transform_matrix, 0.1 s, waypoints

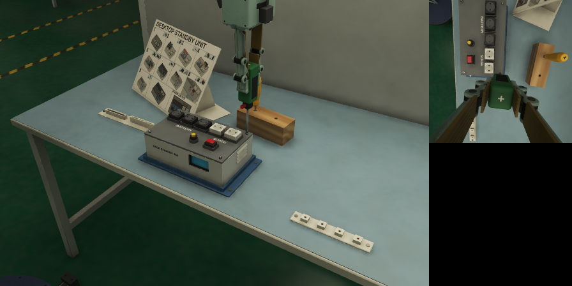R 685 -604 279, 2 -1 -100, 100 -10 2, 41. Base. Camera -196 -1096 759, 68 47 -56, 56 -83 -2
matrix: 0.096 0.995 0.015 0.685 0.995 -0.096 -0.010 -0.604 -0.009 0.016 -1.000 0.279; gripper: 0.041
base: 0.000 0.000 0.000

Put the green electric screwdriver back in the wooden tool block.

matrix: 0.093 0.996 0.015 0.687 0.996 -0.093 -0.011 -0.605 -0.009 0.016 -1.000 0.290; gripper: 0.032
base: -0.001 0.000 0.000
